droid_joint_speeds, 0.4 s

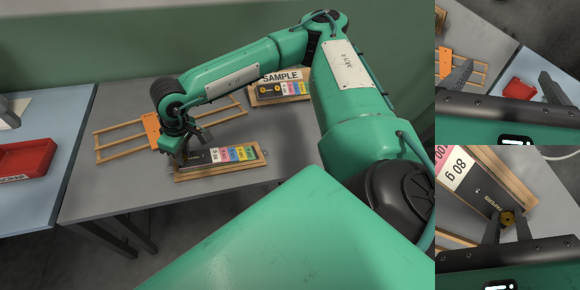R joints 98 42 -103 125 -89 80 -130, 450 -145 54, -1 1 -100, -54 84 1, 24. L joints 117 40 -84 111 -62 104 -104, 462 152 319, 0 0 -100, 0 100 0, 110. Torso joints 546. Base. Camera 119 -43 512, 53 -36 -77, -56 -83 0

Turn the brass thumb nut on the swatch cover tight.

[0.01, 0.01, -0.01, 0.01, 0.00, -0.01, 2.08, 1.00, 0.00, 0.00, 0.00, 0.00, 0.00, 0.00, 0.00, 0.00, 0.000, 0.000, 0.000, 0.000]
